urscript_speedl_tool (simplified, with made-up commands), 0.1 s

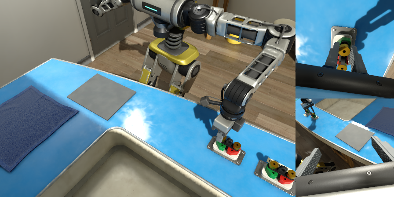R -266 365 1027, 22 44 -87, -97 -2 -25, 110. L 241 627 424, 1 100 0, 69 -1 72, 24. Base. Camera 688, -2 72 70, 100 3 0

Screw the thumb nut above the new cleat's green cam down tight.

right: speedl(in_tool([0.000, 0.000, 0.000, 0.00, 0.00, 0.00]), a=5)
right: rq_move(0)
left: speedl(in_tool([-0.004, 0.003, 0.000, 0.02, -0.01, 2.09]), a=5)
left: rq_move(213)
set_base([0.000, 0.000, 0.00])
